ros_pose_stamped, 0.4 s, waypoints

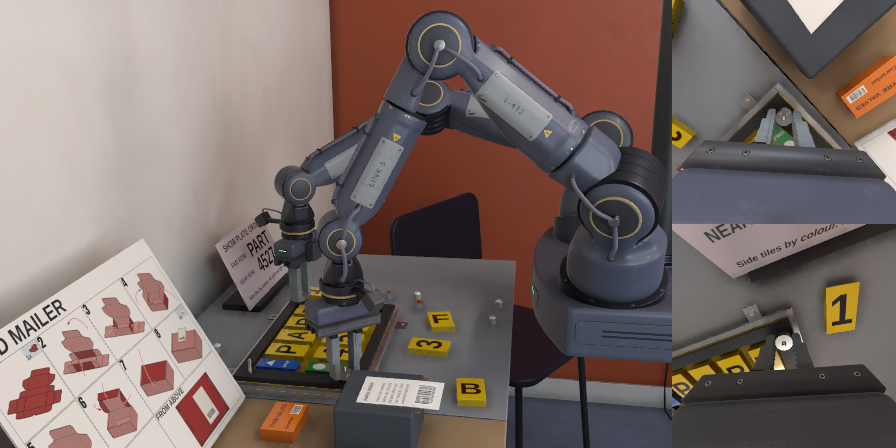R 629 -57 843, -1 0 -100, -27 -96 0, 23. L 469 253 844, 0 0 -100, 75 66 0, 23. Base. Camera 202 1341 1413, 23 -93 -28, -97 -23 -4
right_pose: {position: {x: 0.6292, y: -0.0570, z: 0.8431}, orientation: {x: 0.991, y: -0.134, z: -0.003, w: 0.000}}
right_gripper: {position: 0.0233}
left_pose: {position: {x: 0.4687, y: 0.2533, z: 0.8441}, orientation: {x: -0.414, y: -0.910, z: -0.001, w: 0.000}}
left_gripper: {position: 0.0234}
base: {forward: 0.0000, left: 0.0000, turn_left: 0.000}

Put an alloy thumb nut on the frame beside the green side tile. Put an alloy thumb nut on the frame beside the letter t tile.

right_pose: {position: {x: 0.6292, y: -0.0568, z: 0.8422}, orientation: {x: 0.860, y: -0.511, z: -0.001, w: 0.000}}
right_gripper: {position: 0.0003}
left_pose: {position: {x: 0.4686, y: 0.2534, z: 0.8424}, orientation: {x: -0.736, y: -0.677, z: -0.001, w: 0.001}}
left_gripper: {position: 0.0000}
base: {forward: 0.0002, left: -0.0001, turn_left: 0.000}
